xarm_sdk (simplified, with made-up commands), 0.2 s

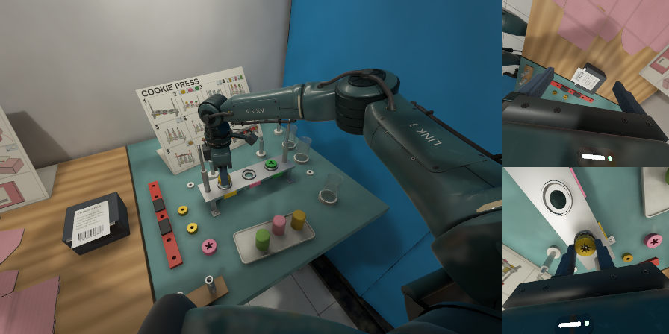R 549 -95 89, -1 -1 -100, -99 13 1, 35. L 431 340 296, 0 0 -100, 88 48 0, 110. Base. Head -19 41. Camera 109 -27 511, 71 -24 -66, -33 -95 0
right.set_servo_cartesian([549.2, -94.7, 89.3, 179.5, -0.5, -97.7])
right.set_gripper_position(274)
left.set_servo_cartesian([431.4, 339.7, 295.6, -179.9, 0.1, 118.9])
left.set_gripper_position(850)
base.move(0.0, 0.0, 0.0)
head.move(-19.0, 41.3)

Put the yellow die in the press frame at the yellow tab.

right.set_servo_cartesian([549.4, -94.1, 83.2, 179.5, -0.6, -97.7])
right.set_gripper_position(229)
left.set_servo_cartesian([431.4, 339.7, 295.5, -179.9, 0.1, 118.9])
base.move(0.1, -0.1, 0.0)
head.move(-19.2, 41.3)
